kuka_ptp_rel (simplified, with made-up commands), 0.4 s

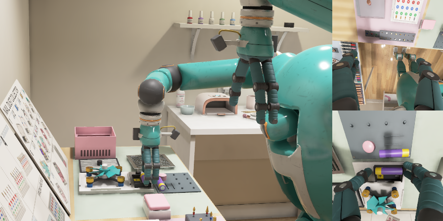R joints 90 51 -65 105 80 -94 -16, 476 -120 39, 0 -4 -100, 3 100 -4, 71, tips 0 -44 146, 12 43 147, -12 45 147. L joints 115 94 -56 114 -60 111 -35, 383 302 318, 0 0 -100, 0 -100 0, 126, tips 0 75 145, 12 -74 147, -12 -74 147. Torso joints 420. Base. Camera 746 1070 481, -25 -95 -21, -97 25 4

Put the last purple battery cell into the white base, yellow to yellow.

R: PTP_REL {A1 0.67, A2 0.84, A3 0.99, A4 2.57, A5 1.66, A6 -0.83, A7 -1.95}
R: GRIP(71.3)
